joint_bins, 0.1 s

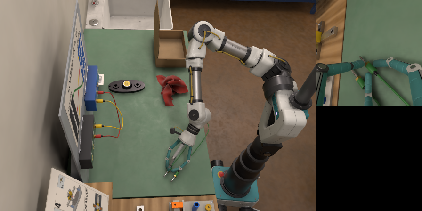R joints 112 15 -122 119 -144 33 83, 473 170 14, 39 62 -68, -37 -58 -73, 20, tips 0 -18 200, 14 6 198, -15 6 199. Torso joints 349. Camera 591 760 1314, -3 -59 -81, -100 -6 7

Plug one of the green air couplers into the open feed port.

128 128 128 128 128 128 128 34 128 128 128 128 128 128 128 128 128 128
